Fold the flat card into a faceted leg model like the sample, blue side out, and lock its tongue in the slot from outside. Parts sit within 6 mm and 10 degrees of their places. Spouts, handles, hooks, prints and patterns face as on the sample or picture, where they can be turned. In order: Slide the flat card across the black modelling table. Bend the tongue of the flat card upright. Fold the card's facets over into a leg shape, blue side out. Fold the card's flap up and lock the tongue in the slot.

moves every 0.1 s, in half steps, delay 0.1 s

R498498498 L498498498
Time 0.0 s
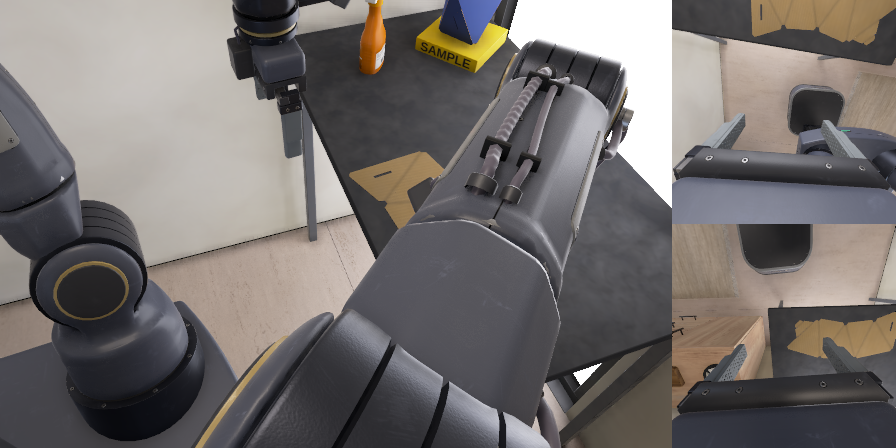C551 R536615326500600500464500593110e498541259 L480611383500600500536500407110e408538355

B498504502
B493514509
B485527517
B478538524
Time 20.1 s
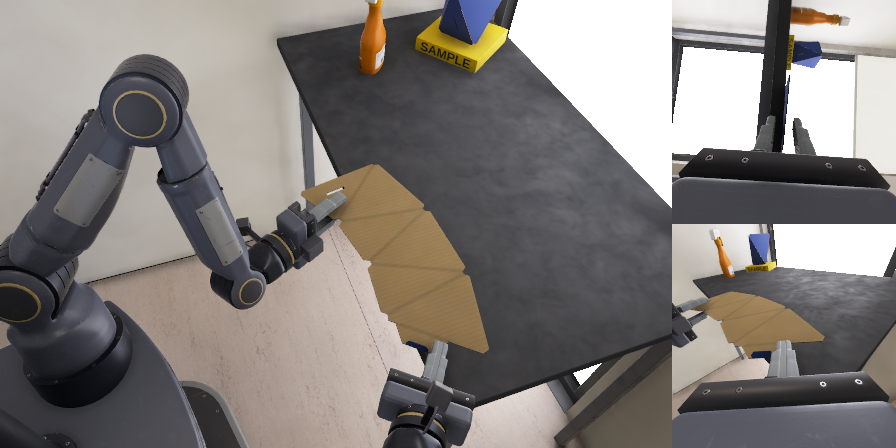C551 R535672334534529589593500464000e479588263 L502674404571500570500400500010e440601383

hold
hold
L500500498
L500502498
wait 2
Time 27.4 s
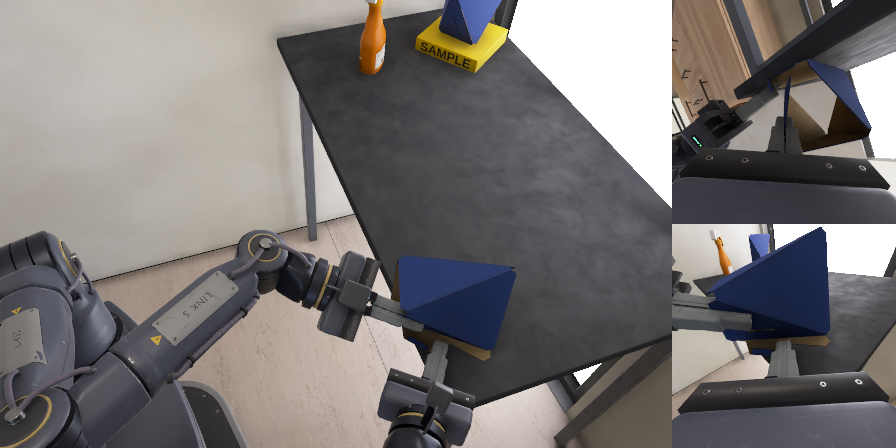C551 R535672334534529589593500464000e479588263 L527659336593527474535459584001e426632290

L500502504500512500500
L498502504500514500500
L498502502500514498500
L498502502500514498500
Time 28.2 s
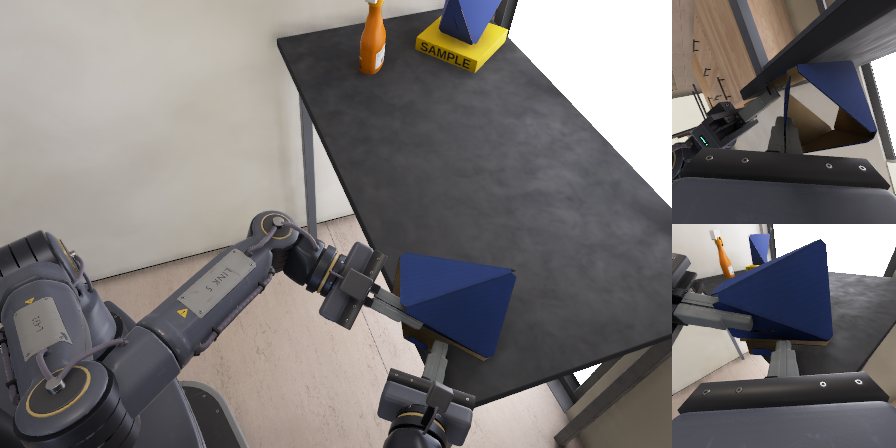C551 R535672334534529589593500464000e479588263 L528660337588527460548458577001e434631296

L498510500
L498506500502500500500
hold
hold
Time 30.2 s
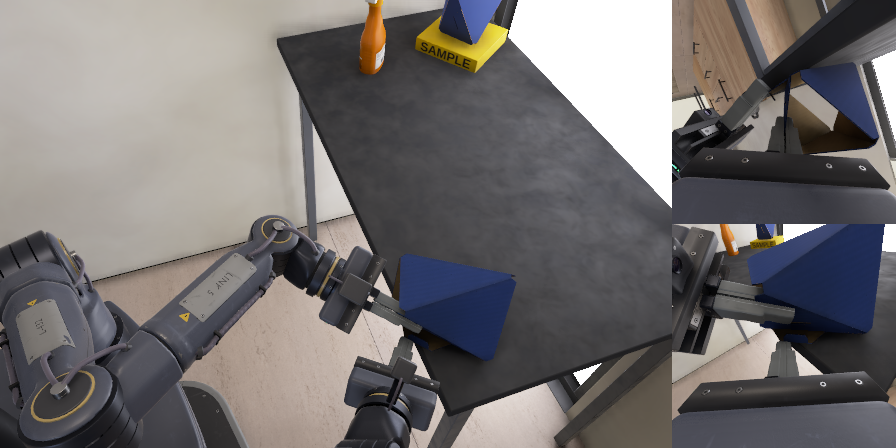C551 R524675338531542585594501466000e472585261 L528661336588526460548457577001e434632295

R501486506 L498496500
R500490504
R500492504
R500494504
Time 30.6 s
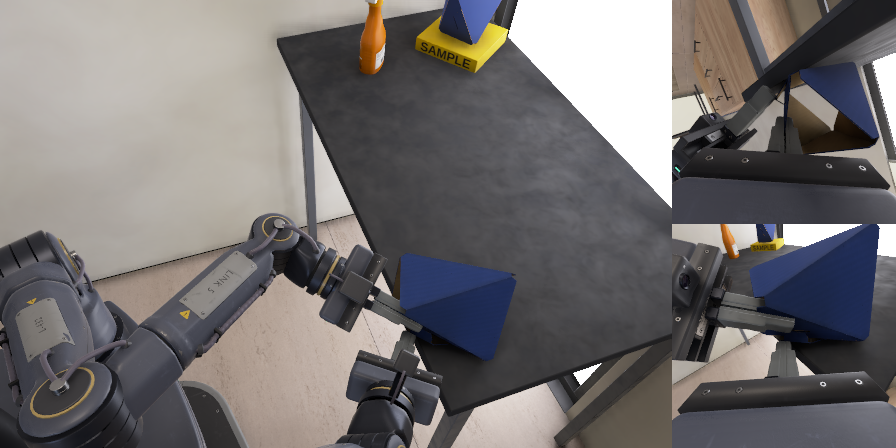C551 R524673338530542585594501466000e470584260 L528661336588527460548458577001e434631296

hold
R498498502
hold
hold
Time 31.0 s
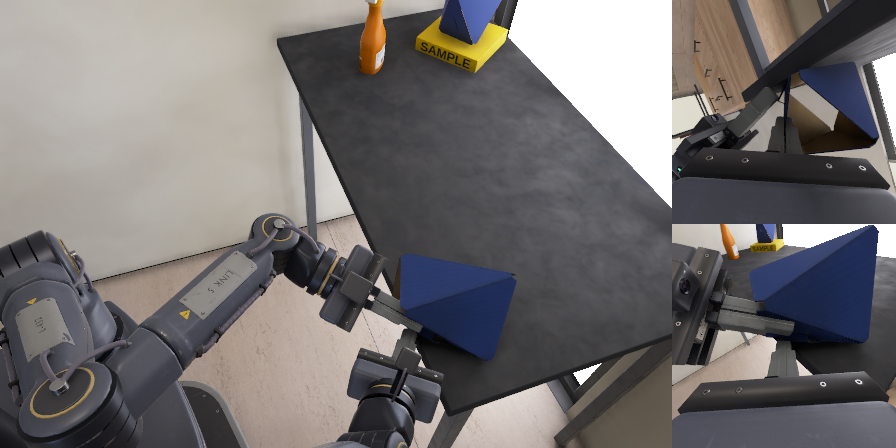C551 R525672339530542585594501466000e470584260 L528661336588527460548458577001e434631296

hold
R500496502
R502494504 L498500502502500500500
R504492504
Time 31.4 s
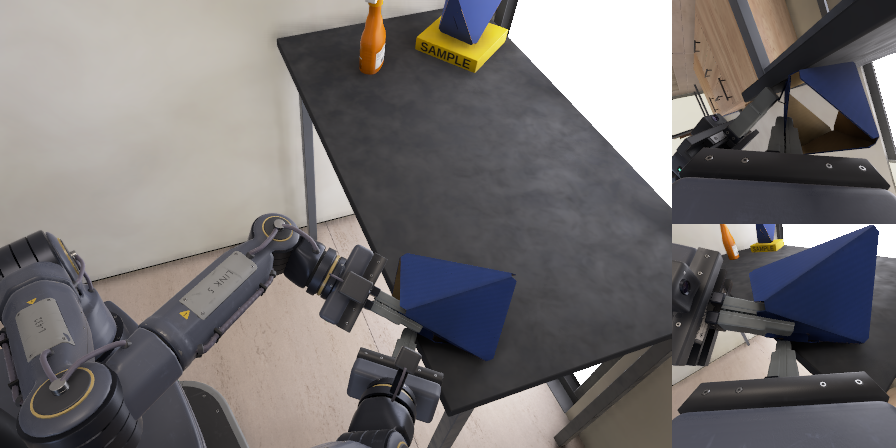C551 R525672339530542585594501466000e470584260 L528661336588527460548458577001e434631296

R506494503 L498500500
R508494503 L498500500500500498500
R510496503
R508494505
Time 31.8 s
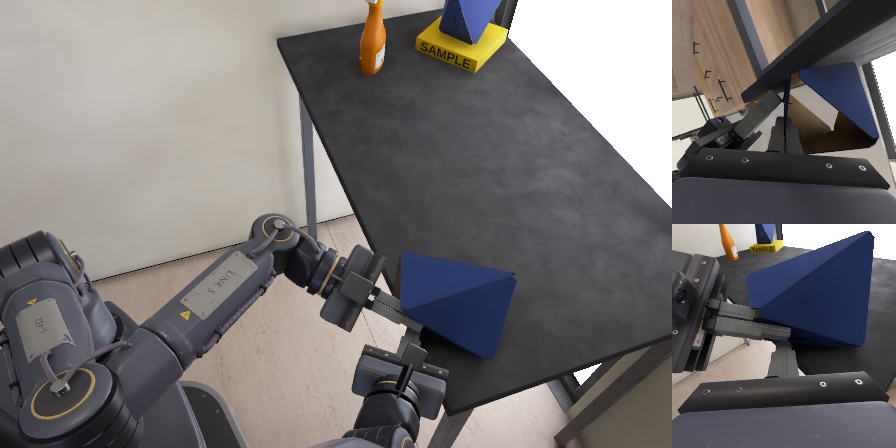C551 R526671339530542585594501466000e470584260 L528661337588526460547457577001e434631296

R505494508
hold
R500496504
R496500496
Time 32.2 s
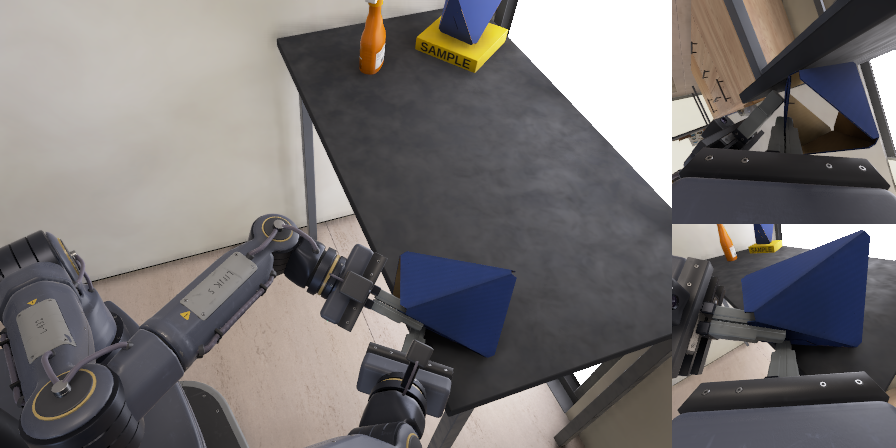C551 R528671340530543585594501466000e471585261 L528661337588526461547457577001e434632296

R491502491
R485504493
R482504500
R486502503
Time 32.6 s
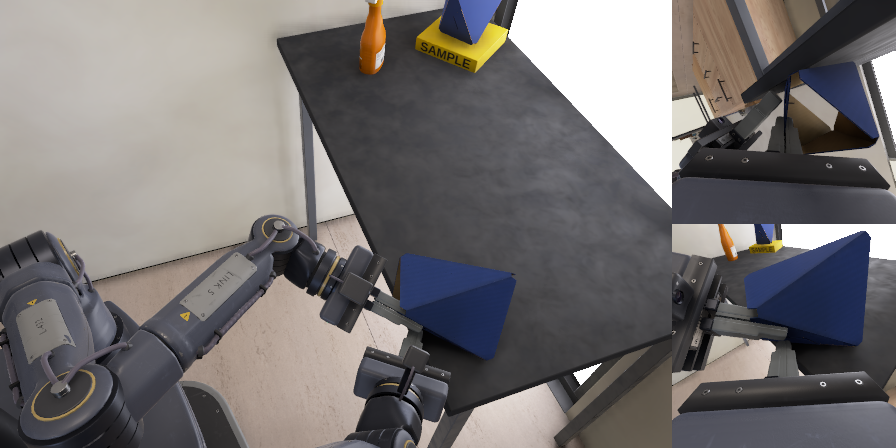C551 R526672339531542585594501466000e470584260 L528661337588526460548457577001e434632296

hold
hold
R493492489500500500540
R488486475500500498540
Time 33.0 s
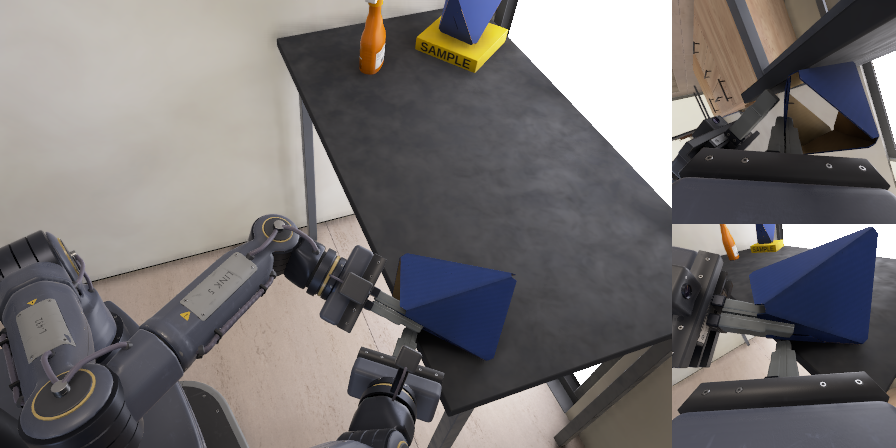C551 R525672339530542585594501466000e469584259 L528661337588526460548457577001e434632296

R485480461500500498540 L504490504
R482476453500500500540 L515482507
R482474453500500500540 L533484511
R482476451500500500531 L548492516
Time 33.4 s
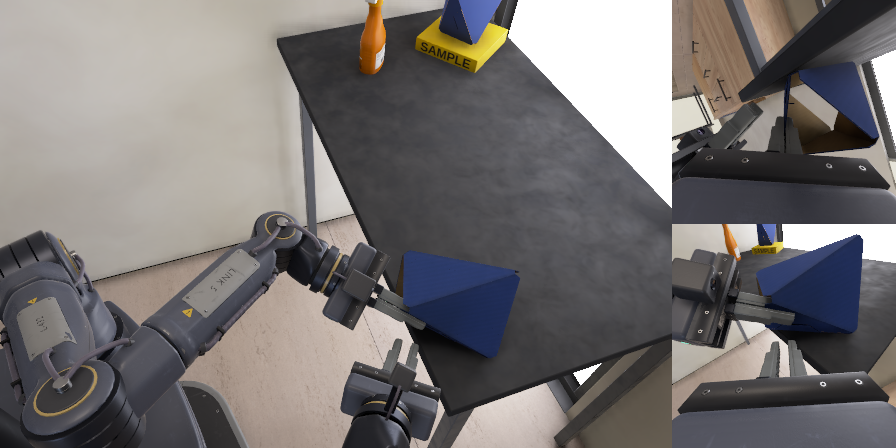C551 R522668330531542585594500466026e460582252 L530659337588526460548457577001e436631298

R482480459 L556496519
R485484471 L554498519
R493490485 L548500518
L542502516
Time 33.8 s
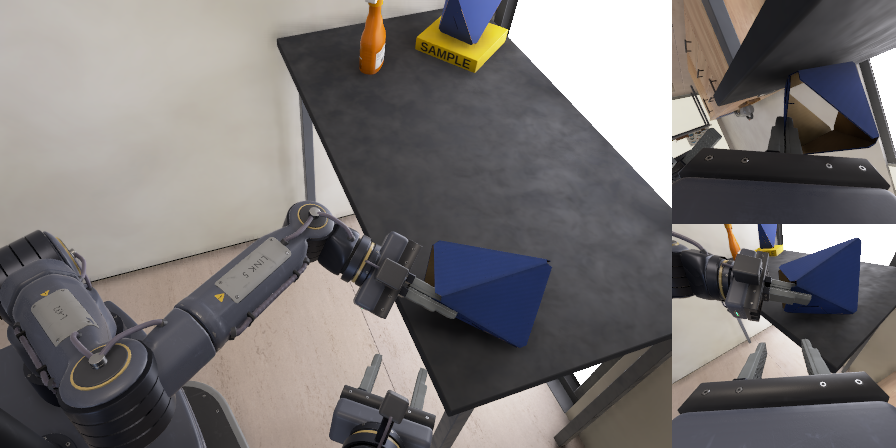C551 R519664322531542585594500466050e453582247 L543659341588526460548457577001e444632305

R498498500 L527506510
L512508505
L502508502
L498506500
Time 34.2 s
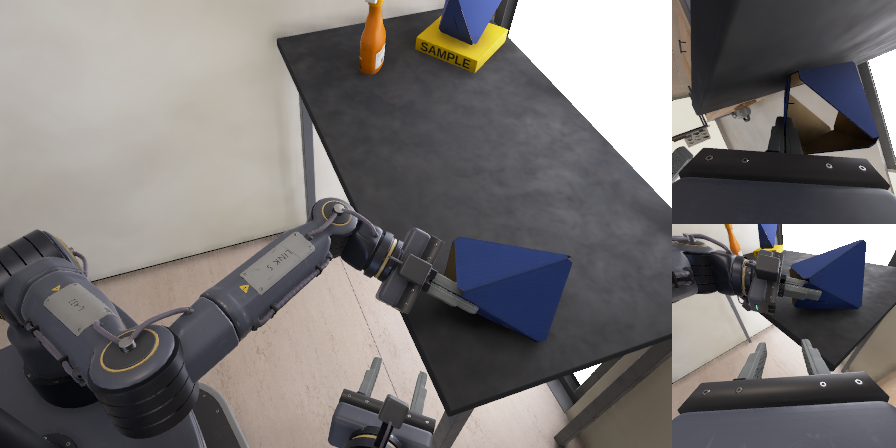C551 R519664322531542585594500466050e453582247 L548661343588526460548457577001e447633307

hold
hold
L498500500500500500516
hold
hold
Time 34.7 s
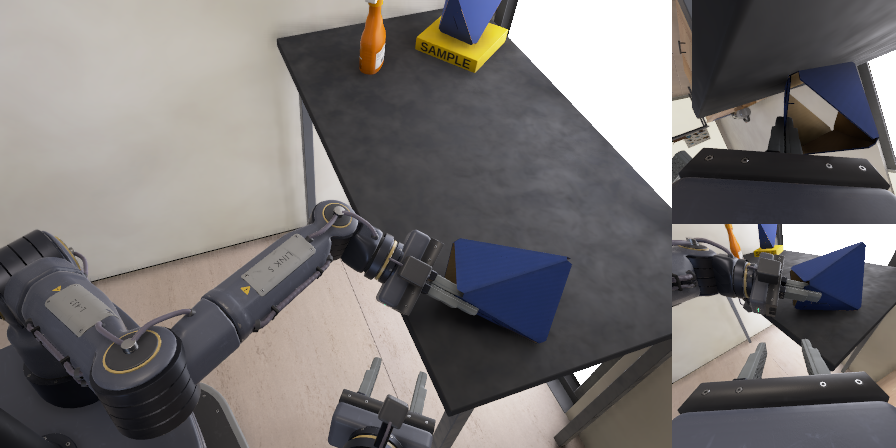C551 R519664322531542585594500466050e453582247 L548662343588526460548457577001e447633307

hold
hold
hold
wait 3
L492500503
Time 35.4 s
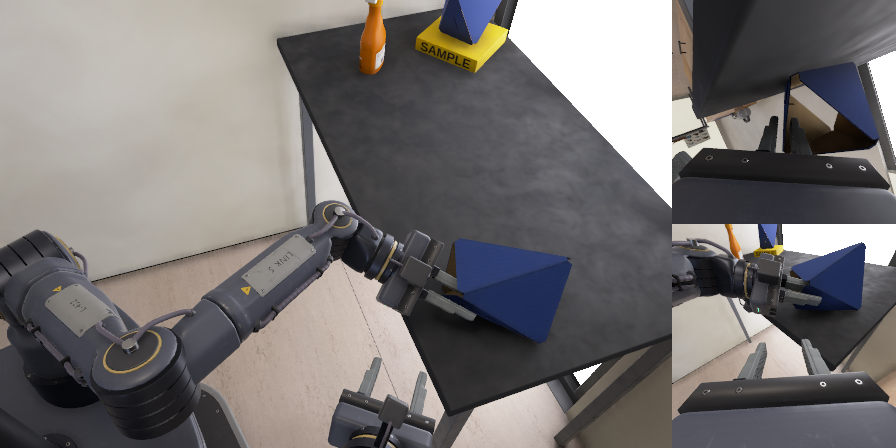C551 R519664322531542585594500466050e453582247 L548662343588526460548457577017e447633307

L486502505
L475500512e497504494
L464498521
L448498531
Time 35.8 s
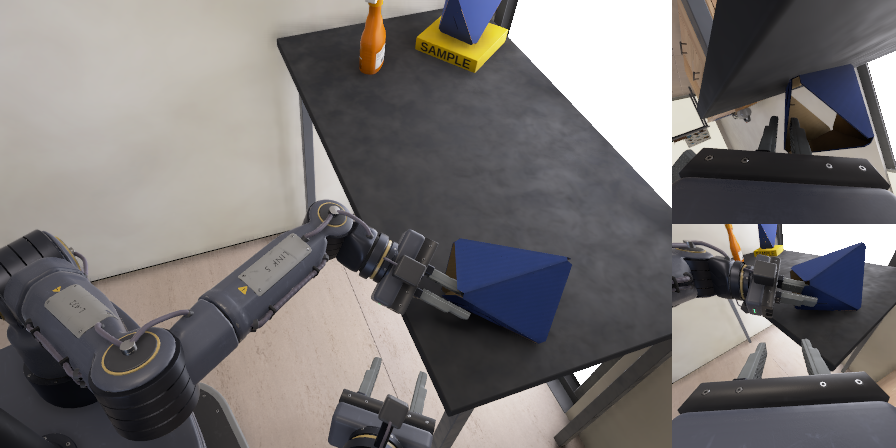C551 R519664322531542586594500466050e453582247 L544662345588526460548457577017e447634306

L437496538
L431490542
L437484540
L447482533
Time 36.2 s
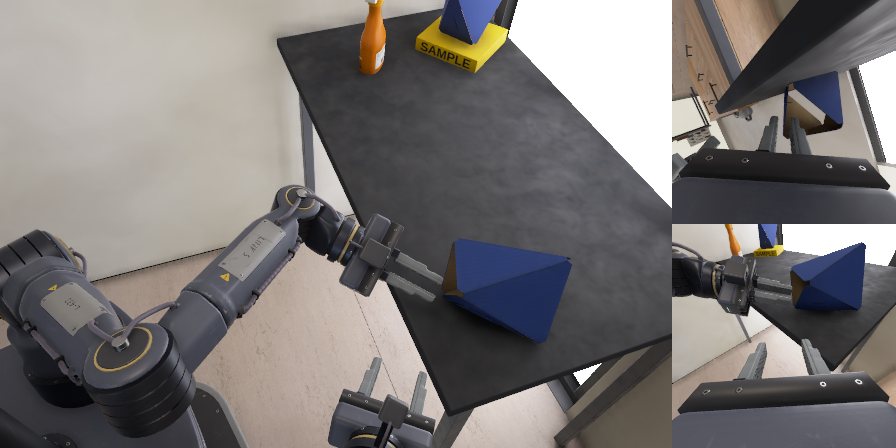C551 R519664322531542586594500466050e453582247 L533661352588526460547457577017e446631307

L458486526
L475490514
L490496505
hold
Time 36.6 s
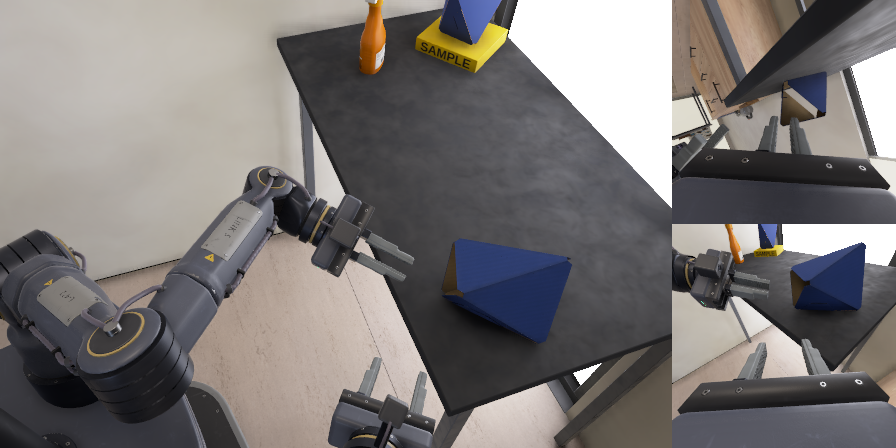C551 R519664322531542586594500466050e453582247 L524658357588526460547457577017e446627309

hold
hold
hold
hold
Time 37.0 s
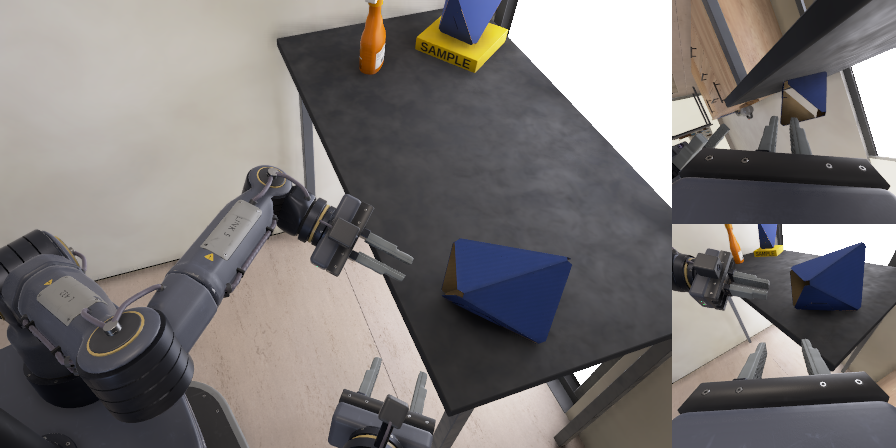C551 R519664322531542585594500466050e453582247 L524659357588526460548457577017e446627309

hold
hold
hold
hold
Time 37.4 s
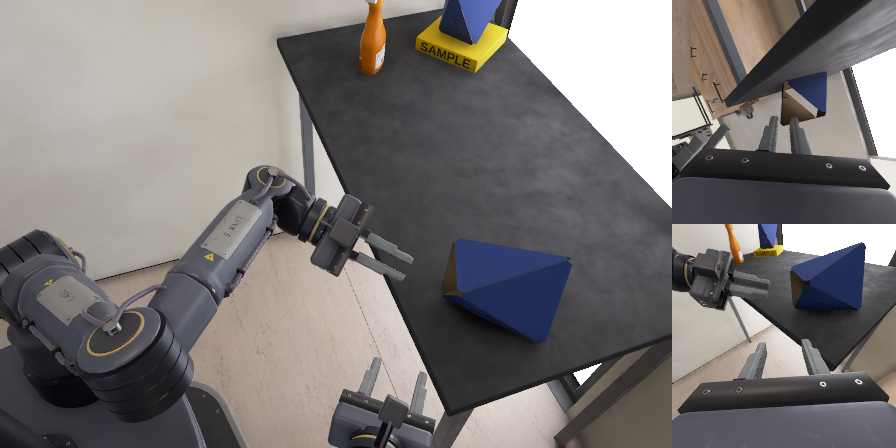C551 R519664322531542585594500466050e453582247 L524659357588526460548457577017e446627309

done
